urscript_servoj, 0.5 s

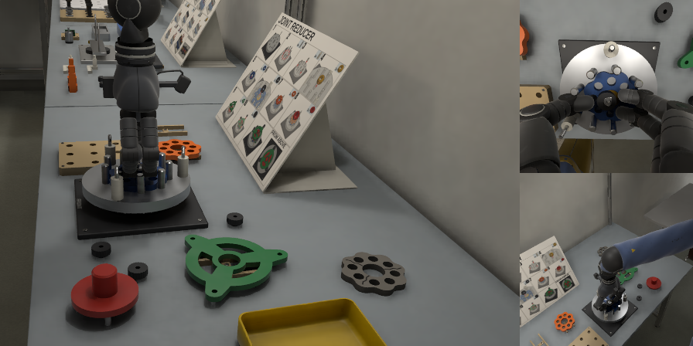R joints -1 127 8 132 -67 30 -108, 488 -478 68, 0 0 -100, -34 -94 0, 34, tips 0 -30 158, 15 27 160, -15 26 160. Torso joints 410. Base. Camera 140 -1259 450, 56 72 -41, 81 -58 8
servoj([-0.0160, 2.2192, 0.1470, 2.3101, -1.1746, 0.5312, -1.8903])
rq_move(198)
set_thumb([0.000, -0.030, 0.158])
set_index([0.015, 0.027, 0.160])
set_middle([-0.015, 0.026, 0.160])
set_torso([0.410])
set_base([0.000, 0.000, 0.0000])

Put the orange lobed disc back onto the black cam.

servoj([-0.0345, 2.3178, 0.2447, 2.2300, -1.1818, 0.6695, -1.8509])
rq_move(156)
set_thumb([0.000, -0.042, 0.169])
set_index([0.015, 0.045, 0.177])
set_middle([-0.015, 0.045, 0.176])
